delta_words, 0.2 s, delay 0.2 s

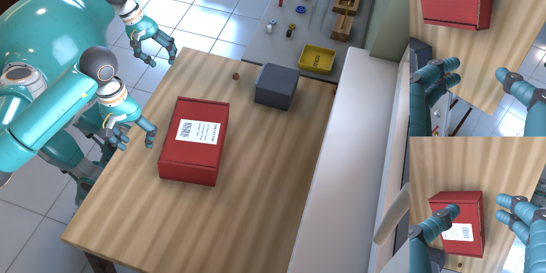R -160 785 616, 18 98 -3, -96 18 20, 45, tips 0 -32 146, 12 30 147, -12 30 147. L -123 821 944, 42 91 -7, -90 42 13, 44, tips 0 31 145, 12 -30 147, -12 -30 147. Base. Camera 1000, 0 78 63, 100 0 0

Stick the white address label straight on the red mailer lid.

R left 3 up 3 near 2t500500500i500500500m500500500 L left 2 up 3 away 4 tipaway 0t500500500i500500500m500500500 B500500500
